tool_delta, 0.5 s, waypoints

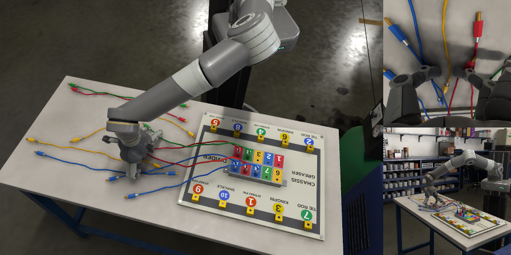R -180 912 475, 2 100 7, 26 -7 96, 22, tips 0 -24 158, 30 125 157, 0 21 160, -30 124 157. Base. Camera 919, 0 83 56, 100 0 0

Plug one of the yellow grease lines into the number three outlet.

R464502501500499511501t500500500m500501501r500500500 B500500500
